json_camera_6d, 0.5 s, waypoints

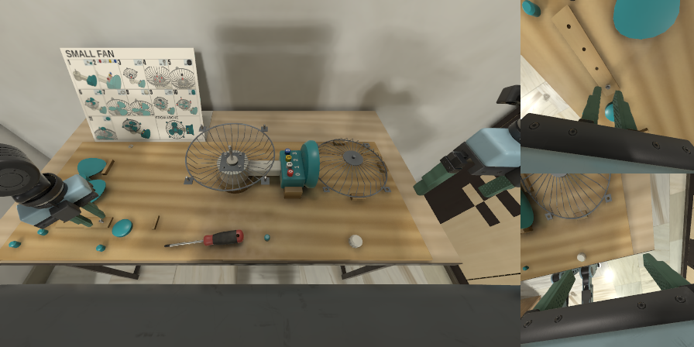R 351 27 334, 0 57 82, 100 2 -1, 110. L -431 114 480, 0 58 81, 70 -58 41, 20. Base. Head 0 55. Camera 513, 0 -58 -82
{"right": {"position": [0.351, 0.027, 0.334], "rotation": [0.026, -0.820, 0.571, 1.000, 0.022, -0.013], "gripper": 0.110}, "left": {"position": [-0.431, 0.114, 0.480], "rotation": [-0.712, -0.572, 0.408, 0.702, -0.579, 0.415], "gripper": 0.020}, "base": [0.000, 0.000, 0.000], "head": [0.001, 0.954]}

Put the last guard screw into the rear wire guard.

{"right": {"position": [0.351, 0.027, 0.334], "rotation": [0.026, -0.820, 0.572, 1.000, 0.022, -0.013], "gripper": 0.110}, "left": {"position": [-0.433, 0.124, 0.498], "rotation": [-0.711, -0.571, 0.410, 0.703, -0.581, 0.411], "gripper": 0.020}, "base": [0.000, 0.000, 0.000], "head": [0.001, 0.951]}
